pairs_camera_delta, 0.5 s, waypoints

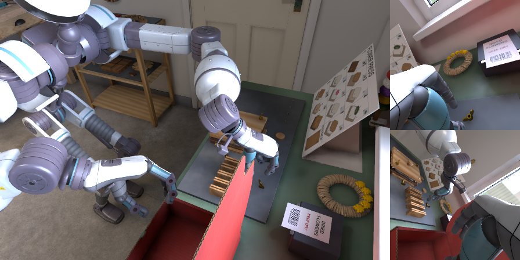R -94 167 618, 48 77 41, 83 -55 6, 46, tips 22 25 153, 30 92 154, 6 91 154. L 201 127 829, 10 74 67, -99 7 8, 16, tips 22 -33 154, 23 -83 155, 8 -55 93. Base. Camera 740, -7 -74 -67

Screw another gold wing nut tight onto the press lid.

R: position x=+0 y=+1 z=+0 grip=+1 thumb thumb_x=+0 thumb_y=+0 thumb_z=+0 index index_x=+0 index_y=+1 index_z=+0 middle middle_x=+0 middle_y=+0 middle_z=+0 | L: position x=+12 y=+21 z=+17 rotation rx=+0.1 ry=-0.7 rz=-0.2 grip=+1 thumb thumb_x=+0 thumb_y=+0 thumb_z=+0 index index_x=+0 index_y=+0 index_z=+0 middle middle_x=+0 middle_y=+0 middle_z=+0 | base forward=+0 left=+0 turn_left=+0.0
